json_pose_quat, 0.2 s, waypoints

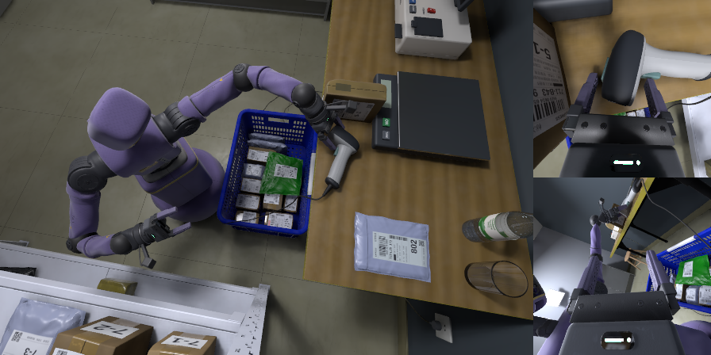R 393 -4 767, 24 97 11, 50 -3 -87, 68. L 460 520 789, 62 34 -71, 48 -88 0, 68. Camera 640 143 1456, -28 18 -94, 58 81 -2
{"right": {"position": [0.393, -0.004, 0.767], "rotation": [0.691, -0.663, -0.089, -0.274], "gripper": 0.068}, "left": {"position": [0.460, 0.520, 0.789], "rotation": [0.095, -0.896, -0.227, -0.370], "gripper": 0.068}}

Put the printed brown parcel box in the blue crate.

{"right": {"position": [0.392, -0.003, 0.767], "rotation": [0.693, -0.659, -0.089, -0.279]}, "left": {"position": [0.435, 0.504, 0.824], "rotation": [0.096, -0.894, -0.229, -0.373]}}
